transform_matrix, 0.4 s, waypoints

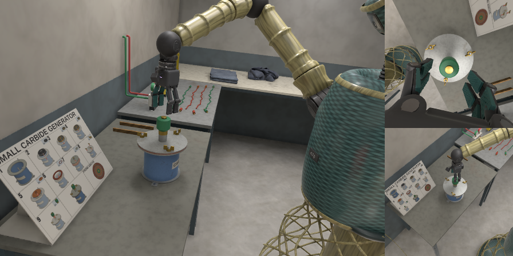R 717 -201 301, 1 0 -100, 64 -76 1, 77. Camera 698 770 660, -9 -91 -41, -99 5 10
matrix: 0.765 0.644 0.008 0.717 0.644 -0.765 -0.004 -0.201 0.003 0.008 -1.000 0.301; gripper: 0.077

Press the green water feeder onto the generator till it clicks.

matrix: 0.765 0.644 0.006 0.717 0.644 -0.765 -0.003 -0.202 0.003 0.006 -1.000 0.341
